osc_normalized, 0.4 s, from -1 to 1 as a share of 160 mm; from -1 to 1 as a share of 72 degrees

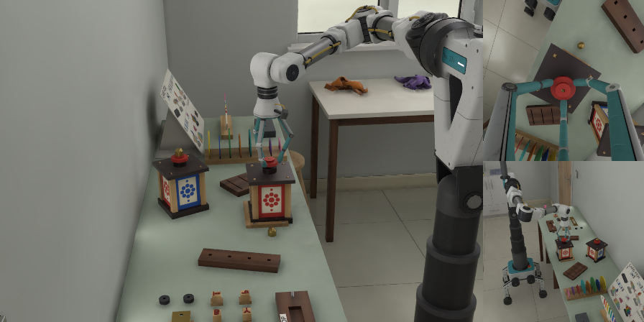R 401 -448 190, -1 0 -100, 100 0 -1, 46, tips 0 -30 199, 25 15 199, -25 15 199. Base. Camera 554 1106 872, -4 -92 -40, -100 6 -3

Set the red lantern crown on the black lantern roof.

[0.003, -0.001, -0.032, -0.001, -0.005, 0.000, 0.64, 0.000, 0.000, 0.000, 0.000, 0.000, 0.000, -0.006, -0.007, 0.006, 0.000, 0.000, 0.000]
